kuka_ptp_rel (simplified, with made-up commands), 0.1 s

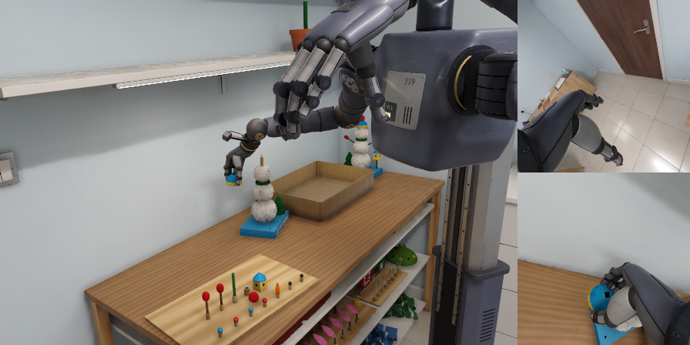R joints -37 51 32 104 25 -68 81, 340 -635 1009, 17 4 -99, 23 -97 0, 51, tips 15 12 125, 20 79 125, 4 79 125, -12 73 122, -28 74 109. L joints 89 72 -49 114 82 -98 37, 471 351 1399, 0 0 -100, -100 0 0, 96, tips 15 12 123, 21 -106 124, 4 -106 125, -13 -107 122, -28 -104 102. Torso joints 893. Camera 694 764 1489, -29 -91 -30, -95 32 -5

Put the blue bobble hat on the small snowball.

R: PTP_REL {A1 -3.19, A2 0.28, A3 4.31, A4 -1.41, A5 3.35, A6 2.56, A7 -3.62}
R: GRIP(35.9)
L: PTP_REL {A1 -0.27, A2 0.26, A3 -0.05, A4 0.26, A5 -0.02, A6 0.33, A7 0.06}
SET_torso({t1 1.9})
